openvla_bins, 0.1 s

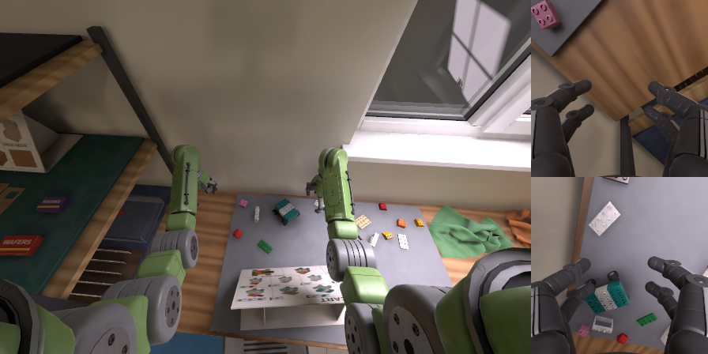R 217 101 854, -2 62 79, 27 76 -59, 70, tips 19 -43 145, 18 43 145, -18 43 145, -18 -43 145. L -274 79 879, -3 59 81, -71 56 -43, 70, tips 19 43 145, 18 -43 145, -18 -42 145, -18 42 145. Base. Camera 875, 0 -61 -79

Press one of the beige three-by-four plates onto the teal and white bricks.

146 138 132 129 119 116 141 128 128 128 128 128 128 128 128 128 128 128 128 128 128 128 128 128 128 142 128 128 128 128 128 128 128 128 128 128 128 128 128 128 128
